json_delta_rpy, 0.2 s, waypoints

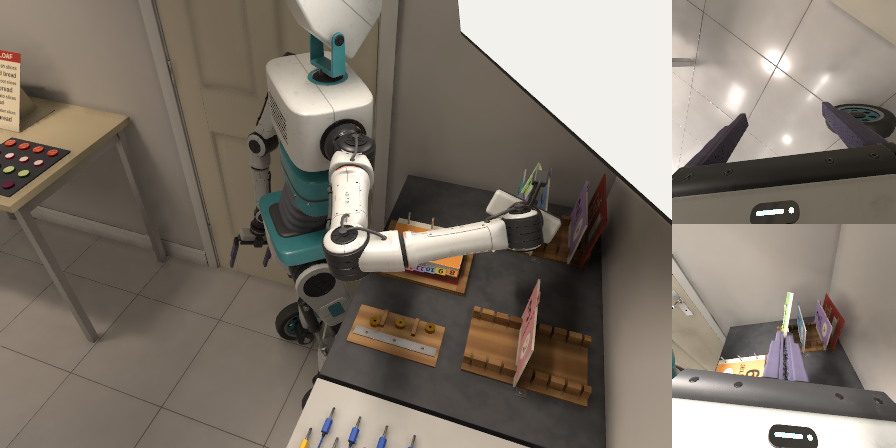R 356 -462 1165, 60 67 -44, 65 -72 -23, 4. L -181 327 393, -34 0 -94, 94 3 -34, 128. Base. Camera -299 -1128 1860, 24 71 -67, 94 -33 -2

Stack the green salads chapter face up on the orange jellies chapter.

{"right": {"position": {"x": -7.1, "y": 10.2, "z": 0.8}, "rotation": {"roll": 5.9, "pitch": 5.4, "yaw": -4.7}, "grip": 0.00}, "left": {"position": {"x": 0.1, "y": -0.2, "z": 0.0}}}
